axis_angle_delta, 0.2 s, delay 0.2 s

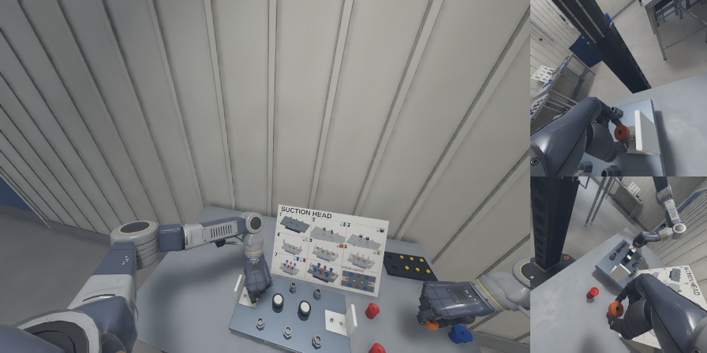R 403 -345 207, 1 0 -100, -10 100 0, 13, tips 15 28 124, 16 67 125, 7 45 63, -10 42 56, -22 42 51. L 389 132 126, -1 0 -100, 90 44 -1, 13, tips 15 -28 124, 15 -66 125, 6 -45 63, -10 -43 56, -22 -42 51. Base. Camera 121 21 766, 82 21 -54, 25 -97 0

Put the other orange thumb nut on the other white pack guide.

right position: -0.5 8.7 2.7; rotation: -0.02 0.03 1.00 15.3; gripper: 0.0; thumb: 0.2 1.6 -0.4; index: 0.2 -1.5 -0.4; middle: 0.0 0.0 0.0; ring: -0.1 0.0 0.0; little: 0.0 0.0 0.0
left position: 0.0 0.0 -0.6; rotation: 0.17 -0.41 -0.90 1.3; gripper: 0.0; thumb: 0.2 -1.7 -0.5; index: 0.2 1.7 -0.5; middle: 0.0 0.0 0.0; ring: 0.0 0.1 0.0; little: 0.1 0.1 0.0
base: 0.0 0.0 0.0
